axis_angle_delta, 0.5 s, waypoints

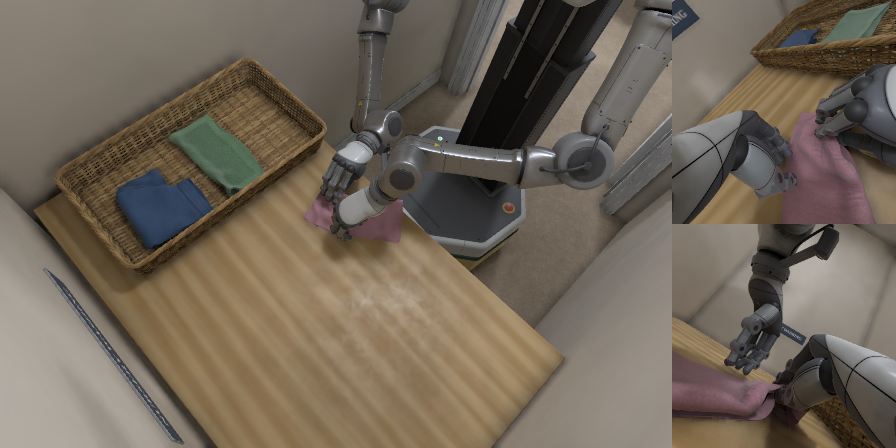R 658 33 32, 75 25 -61, 61 12 79, 0, tips 17 41 136, 26 54 136, 8 54 137, -11 52 132. L 666 116 34, -10 0 -99, -96 24 10, 22, tips 15 -32 135, 25 -71 136, 7 -70 135, -11 -70 131. Base. Camera 1070 496 1089, -31 -34 -89, -80 60 6

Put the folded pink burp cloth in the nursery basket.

right position: 0.0 0.0 0.0; thumb: 0.3 2.2 -0.8; index: -0.4 -1.2 -0.4; middle: -0.1 -0.8 -0.4; ring: 0.0 0.0 0.0
left position: -2.7 1.7 2.4; rotation: -0.02 0.00 1.00 7.4; gripper: 2.1; thumb: 0.0 0.0 0.0; index: 0.0 0.2 -0.1; middle: 0.0 0.0 0.0; ring: 0.0 0.0 0.0
base: 0.0 0.0 0.0
